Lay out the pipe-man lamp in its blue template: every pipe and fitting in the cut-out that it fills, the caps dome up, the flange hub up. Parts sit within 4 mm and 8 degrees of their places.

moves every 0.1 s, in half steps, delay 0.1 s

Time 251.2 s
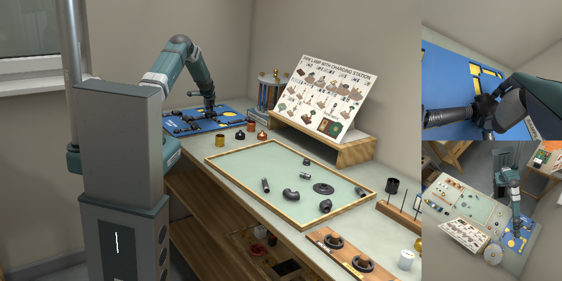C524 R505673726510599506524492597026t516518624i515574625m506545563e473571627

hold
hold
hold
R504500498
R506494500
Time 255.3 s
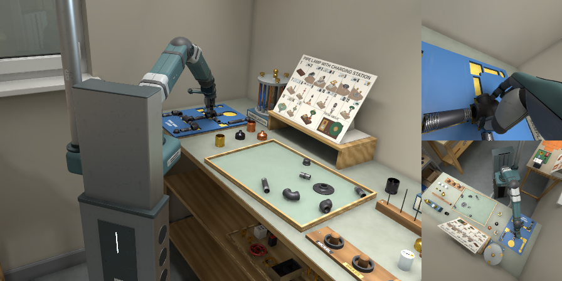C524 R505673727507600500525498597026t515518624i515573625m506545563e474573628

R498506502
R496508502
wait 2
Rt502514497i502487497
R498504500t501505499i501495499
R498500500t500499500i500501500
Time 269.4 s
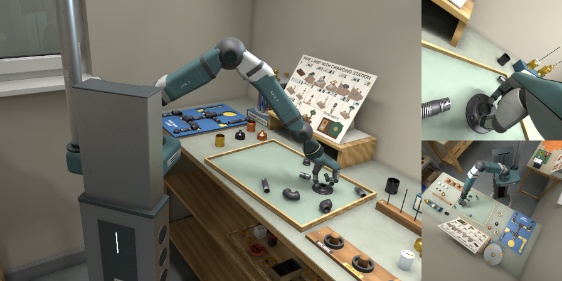C524 R608675555500600500600500497017t515522624i515564625m506543574e517560554

Rt502523493i503480492m500500497
Rt502523494i503479493m500500497
Rm500500497
Ri504479492m500500497
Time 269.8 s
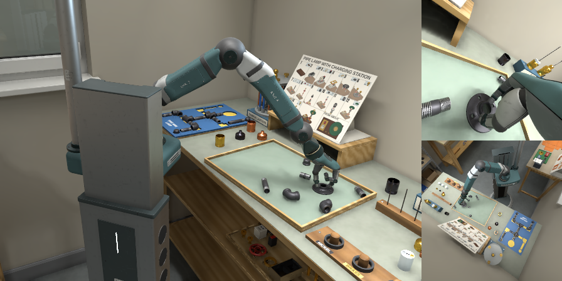C524 R608675555500600500600500497014t516524624i515563625m506544570e517560554

Rm500500497
hold
R500498500m500500497
R500484500
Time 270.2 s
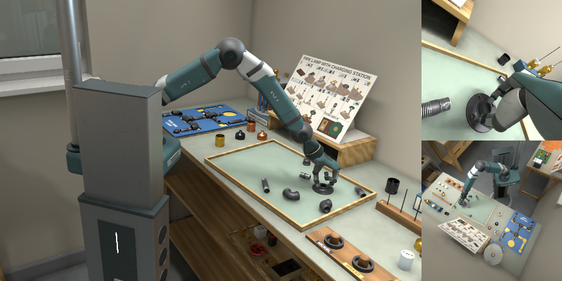C524 R608675555500600500600500497014t516524624i517563625m506544567e517560554

R502468500t502523493m500500497
R504448504500498500500
R510440510498496500500
R524446526496490502500m500501499
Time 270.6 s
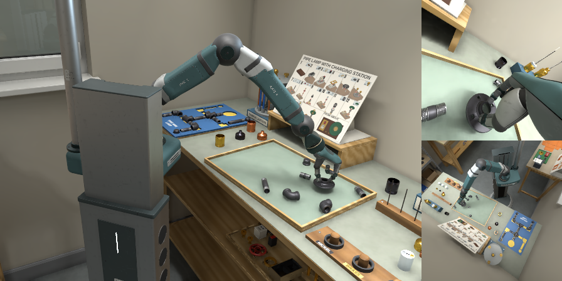C524 R608667555500600500600500498014t516524624i517563625m506544564e514557554

R537460543494486502500
R545478549494484502500
R541492545494484504500
R524498528
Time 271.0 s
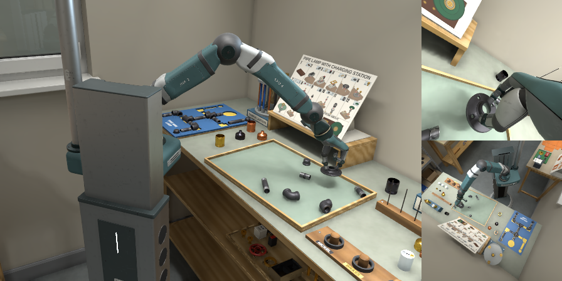C524 R616660563498600496600502508014t516524624i517563625m506545563e515557557

R508498510
R500498502500500498500
hold
hold
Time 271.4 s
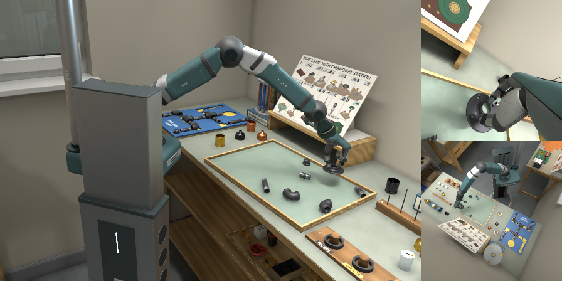C524 R618660566498600495599503511014t516525624i517563625m506545563e517560559

hold
B500500505
B500500515
B500500527
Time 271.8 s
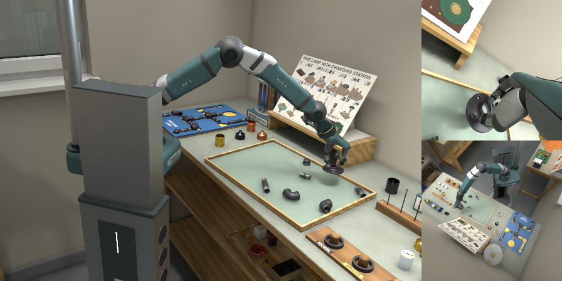C524 R618660567498600495599503512014t516525624i517563625m506545563e517560559

R500498502 B500500538
R500498502 B500500548
R498498502 B500500558
R498498502 B500500565
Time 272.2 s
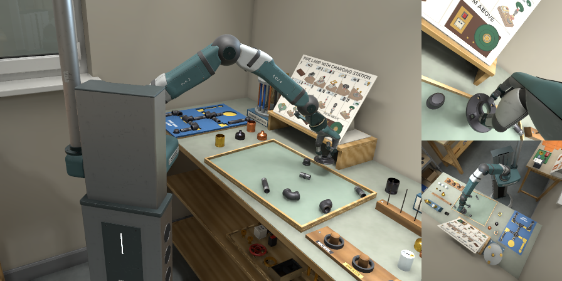C524 R614660588499600495597503523014t516525624i517563625m506545563e514560567

B500500571
R500498502t503523493i502479492 B500500575
B500500579
B500500581
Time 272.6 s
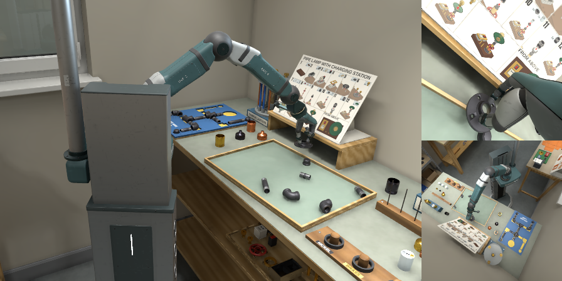C524 R600660624500600495590503544014t516524624i516563625m506545563e508560581

B500500581
B500500579
B500500576
B500500571
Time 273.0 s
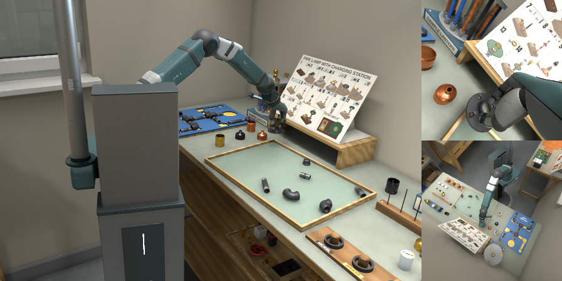C524 R576660658501600495577503563014t517525624i515563625m506545563e497560595

R500498500500500500500 B500500564
B500500557
B500500548
Rt500522493 B500500538
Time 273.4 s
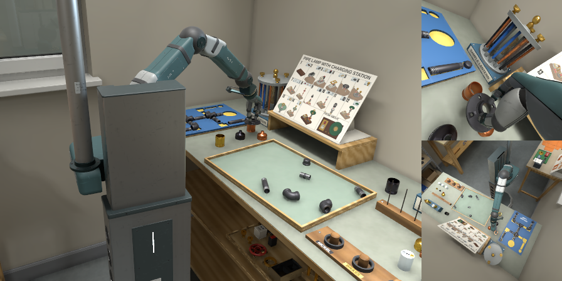C524 R553660681502600495564503577014t518525624i515563625m506545563e486560604

R500498497 B500500528
B500500517
R501498499 B502500506
B511500500
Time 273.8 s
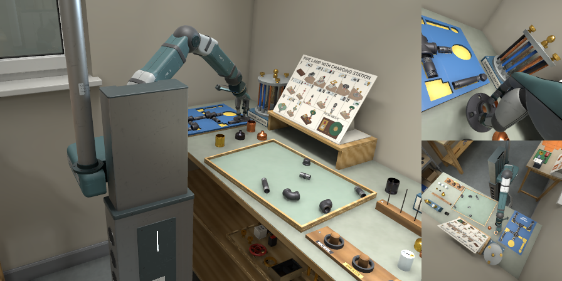C524 R542660688502600495558503581014t517525624i515563625m506545563e480560607

B526500498
B541500499
Rt499522493 B552500499
B555500499
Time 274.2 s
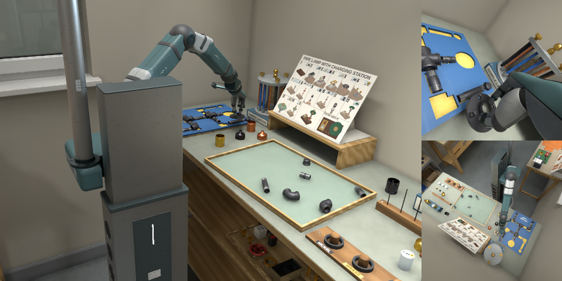C524 R537660699502600495559503581014t517525624i515563625m506545563e475560616

B552500499
R502498499 B543500499
B530500500
B514500500
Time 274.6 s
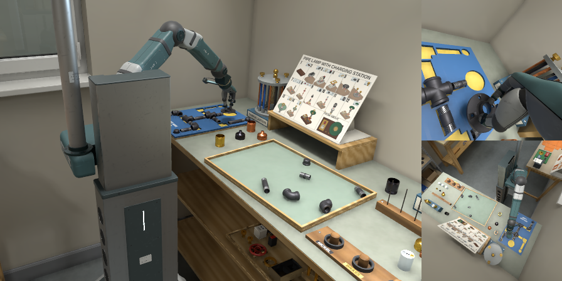C524 R527660717503600495559503581014t516525624i515563625m506545563e465560635

hold
hold
hold
hold
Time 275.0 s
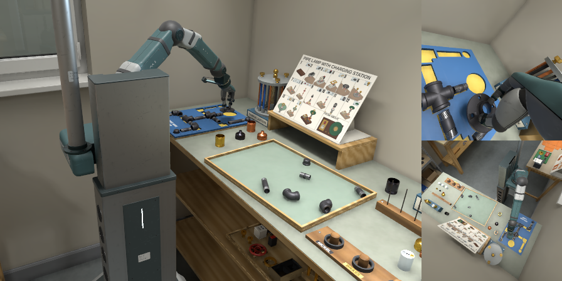C524 R527660718502600495559503581014t516525624i515563625m506545563e463560638

hold
hold
hold
hold
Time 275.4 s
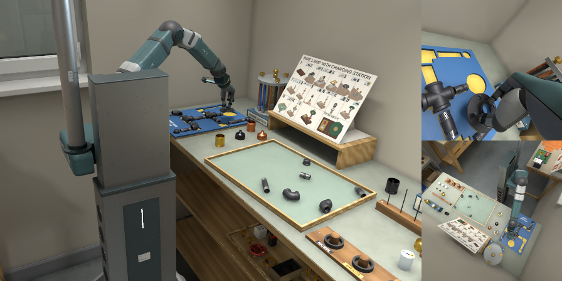C524 R526660718502600495559503581014t516525624i515563625m506545563e463560638

R506498519500498500500
R512498540
R515500556500496500500
R517500562500496500500
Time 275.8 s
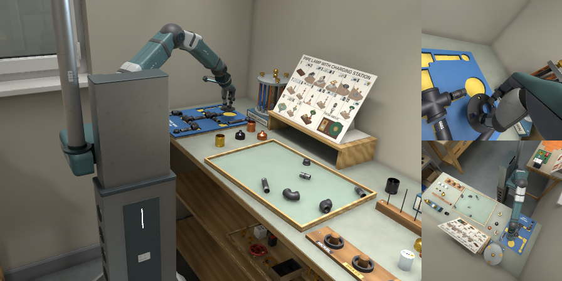C524 R528660723502600495558503581014t516525624i515563625m506545563e464563640

R519498561502496499500
R518498559502496499500
R514498552502496499500
R511498543502496499500
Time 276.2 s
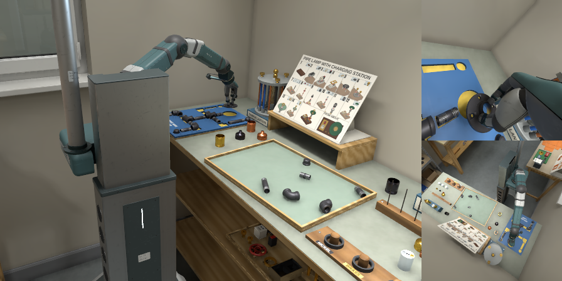C524 R532660736503600495555503583014t516525624i515563625m506545563e467574646

R507498526t499522493
hold
hold
hold
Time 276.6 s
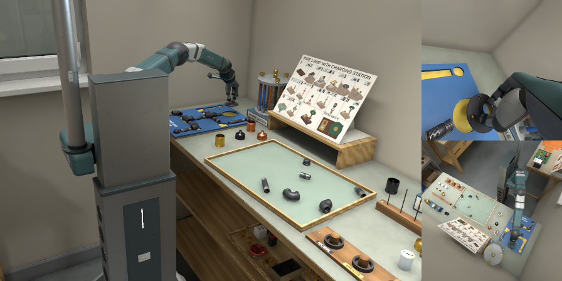C524 R533660741503600495554502584014t514525624i515563625m506545563e468582649

hold
R496520501501502502500
R493542504503504503500
R493552504
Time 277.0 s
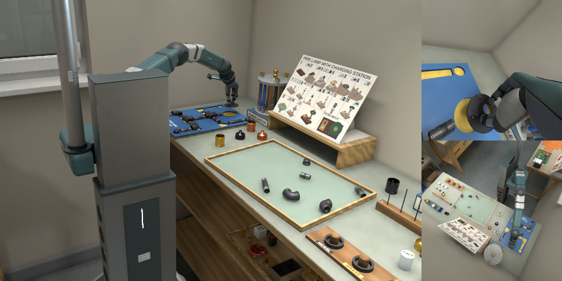C524 R533663741503600496555502583014t513525624i515563625m506545563e468582650

R497544503t503522494
R499534498
R499522498
R499512498
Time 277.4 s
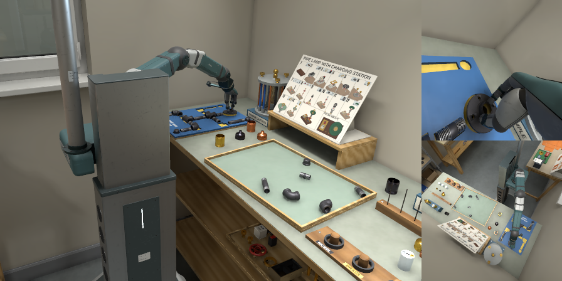C524 R532672741502600496556502583014t514524624i515563625m506545563e468587651

R500504500
R498500504
R497500505
R497500503503502500500
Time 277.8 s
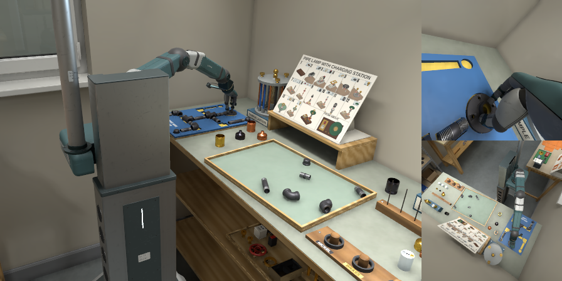C524 R532674742502600496556502583014t515524624i515563625m506545563e469588652

R500500500504504502500
R502504499505510503500
R500508497508512506500
R500506500505508503500
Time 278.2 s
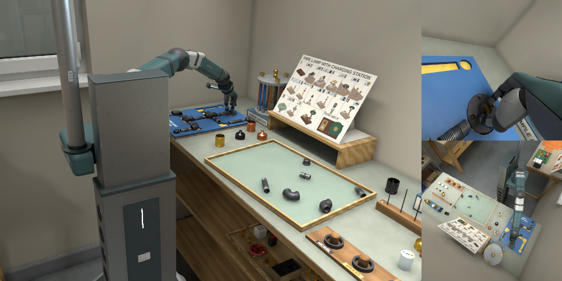C524 R532675742500600500560500580014t514524624i515563625m506545563e469588652

hold
R500498500
R500498500
R500500500t502518496i503485495
Rt500506499i501495499
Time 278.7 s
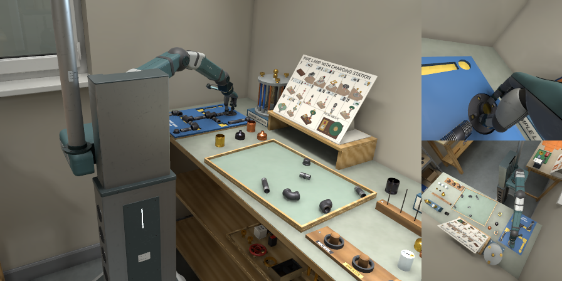C524 R531675742499600501562500579015t514524624i515563625m506545563e469588651

R500498500t500499500i500501500
Rt500497500i499503500
Rt500495500i500505500
Rt501484500i500520500m500501503
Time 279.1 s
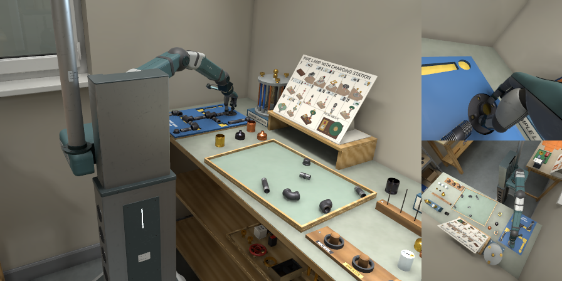C524 R531675742499600501561499579018t514522624i515565625m506545563e469588651

Rt501474500i500529500m500500506
Ri500527500
Ri500519499m500500506
Ri500521498m500499505
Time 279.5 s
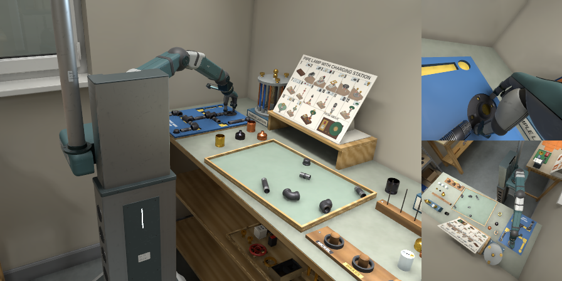C524 R531675742499600501562499579046t515502625i515582626m506545568e469587651

Ri500523497m500499505
Ri500526495
Ri501529494
Ri501531492
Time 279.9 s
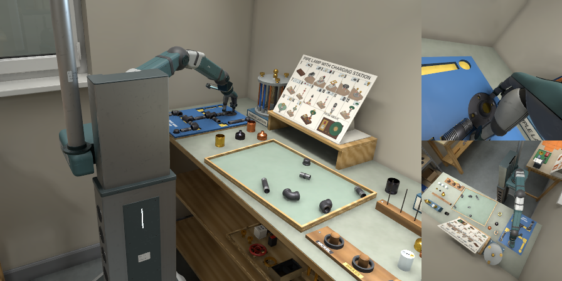C524 R531674741499600501562500579054t515495624i515584627m506544574e468587651

R504498507i501533491
R505480509i501535489
R502456506i500519494
R490436485500496497500i499490504
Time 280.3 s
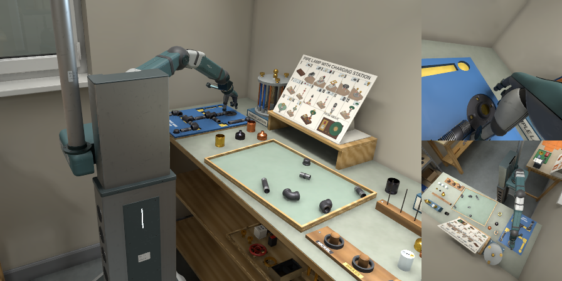C524 R532673742499600501562500579068t515495624i516613620m506544574e468586651

R475430466499492493500i499483507
R457454445495484488500i500484505
R442480425493476483500
R435494414493474480500
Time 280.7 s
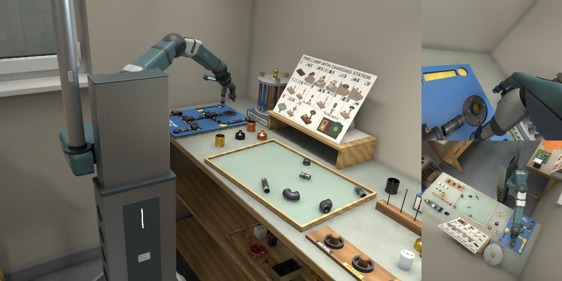C524 R527661736504600500556497583061t515495624i515599626m506544574e464570646

R432498411493474480500
R432502411491474481500
R433502412490474480500
R435502411490474480500
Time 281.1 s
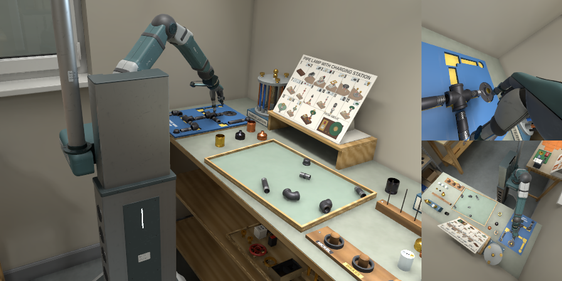C524 R514660717520598498539494592059t515495624i515594627m506544574e456552636

R435502411490474480500
R433502412490474480500
R435502414490474480500
R440502420491478481500
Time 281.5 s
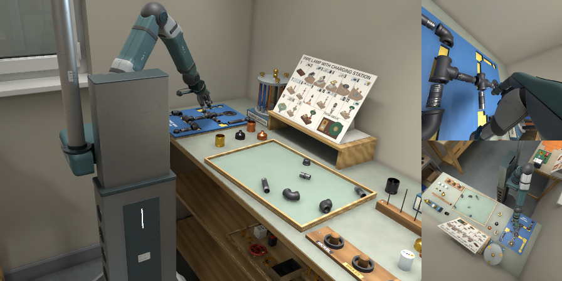C524 R500660698536593498520495598059t515495624i515594627m506544574e448541626

R447502427493480483500
R453502435494482484500
R462502445494484487500
R477502467495490491500
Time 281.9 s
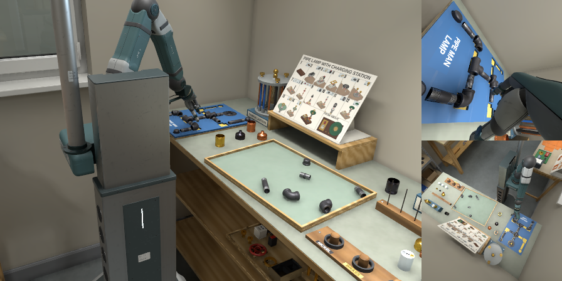C524 R489660682549587500504498600059t515495624i515594627m506544574e442535618

hold
hold
hold
hold
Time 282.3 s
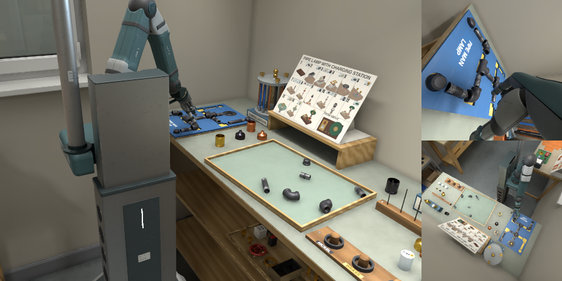C524 R486660678552585500500500600059t515495624i515594627m506544574e440534617

R500500500 B496500500
B489500500
B481500500
B473500500
